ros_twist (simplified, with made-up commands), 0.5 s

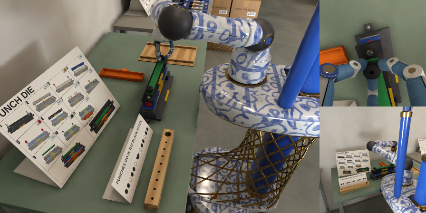R 421 -123 957, 2 0 -100, -71 70 -2, 21, tips 0 -18 145, 14 9 146, -17 10 146. Base. Camera 233 854 1530, 15 -73 -66, -98 -20 0

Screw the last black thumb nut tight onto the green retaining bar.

twist: {linear: {x: 0.003, y: 0.000, z: 0.001}, angular: {x: 0.02, y: 0.02, z: 1.17}}
gripper: {position: 0.024}
thumb: {thumb_x: 0.000, thumb_y: -0.030, thumb_z: 0.013}
index: {index_x: 0.038, index_y: 0.015, index_z: 0.019}
middle: {middle_x: -0.043, middle_y: 0.023, middle_z: 0.022}
cmd_vel: {linear: {x: 0.000, y: 0.000}, angular: {z: 0.000}}
